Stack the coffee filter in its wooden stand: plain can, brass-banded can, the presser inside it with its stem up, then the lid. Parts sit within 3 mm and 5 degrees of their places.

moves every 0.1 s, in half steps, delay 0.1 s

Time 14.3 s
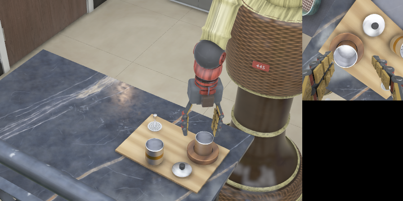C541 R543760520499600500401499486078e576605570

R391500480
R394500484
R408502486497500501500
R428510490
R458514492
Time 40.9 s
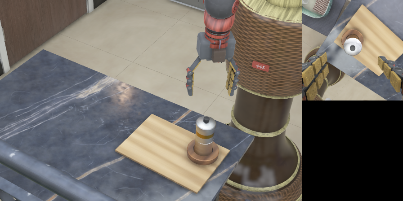C541 R549722521500600500401500486100e590582586

hold
hold
hold
hold
hold
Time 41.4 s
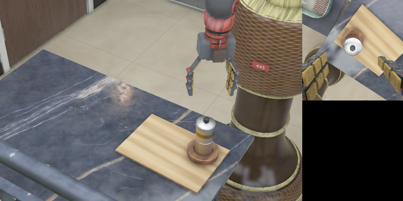C541 R549722521500600500401500486100e590582586

done
